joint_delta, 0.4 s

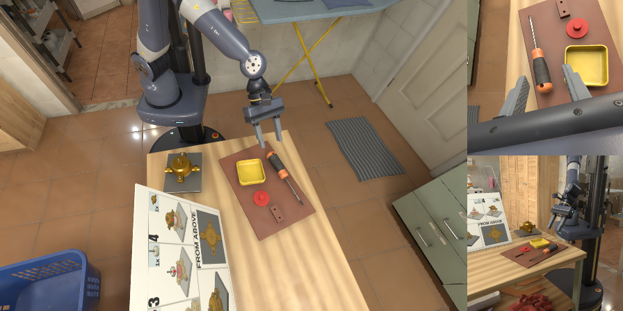R joints -63 29 91 -42 32 -115, 377 450 979, 56 31 -77, 49 -87 0, 50. Torso joints 462. Base. Camera 774 362 1507, -53 -3 -84, -7 100 0

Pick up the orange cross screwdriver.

R494553493441471572494
